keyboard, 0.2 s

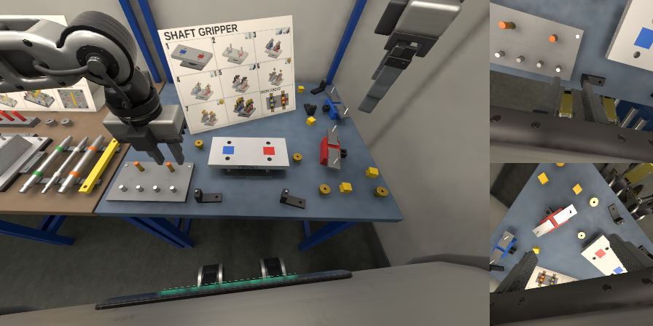R 235 166 287, 0 100 0, -56 0 -83, 110. L -164 291 221, 0 100 0, 100 0 1, 34. Base. Head -6 54. Camera 427, 0 81 58, 100 0 0

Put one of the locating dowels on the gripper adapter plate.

L> a16 f35 s10 e1
